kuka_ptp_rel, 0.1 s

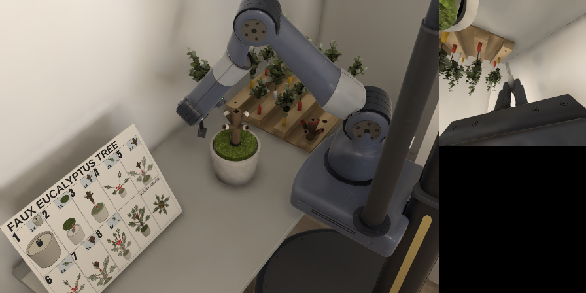R joints -25 55 91 -71 69 118, 538 5 174, 32 -82 -47, 77 52 -38, 11. Torso joints 508. Base. Camera -218 965 1173, 43 -56 -71, -80 -60 -1

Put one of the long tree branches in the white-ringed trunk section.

PTP_REL {A1 -3.83, A2 -2.54, A3 2.56, A4 -0.23, A5 0.17, A6 -5.13}
GRIP(0.5)
